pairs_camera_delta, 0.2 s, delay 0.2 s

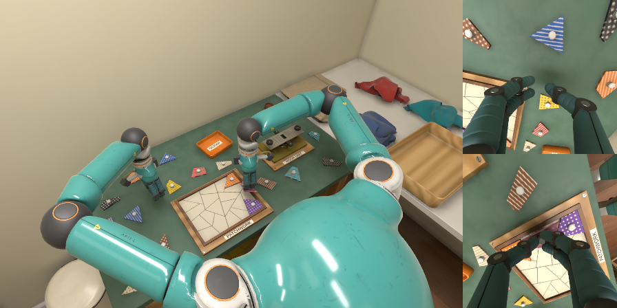R 55 97 1024, 2 71 70, 16 69 -71, 2, tips 0 -10 145, 12 9 146, -12 10 147. L -258 127 990, 4 71 71, -70 -48 53, 15, tips 0 17 146, 12 -16 147, -12 -15 147. Base. Camera 882, -1 -68 -73

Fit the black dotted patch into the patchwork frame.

R: position x=-1 y=+21 z=+7 rotation rx=-0.3 ry=+0.3 rz=+0.8 grip=-2 thumb thumb_x=+0 thumb_y=+5 thumb_z=-2 index index_x=+0 index_y=-2 index_z=-1 middle middle_x=+0 middle_y=-5 middle_z=-2 | L: position x=-115 y=+0 z=+7 rotation rx=+0.1 ry=+2.3 rz=+2.8 thumb thumb_x=+0 thumb_y=+0 thumb_z=+0 index index_x=+0 index_y=+0 index_z=+0 middle middle_x=+0 middle_y=+0 middle_z=+0
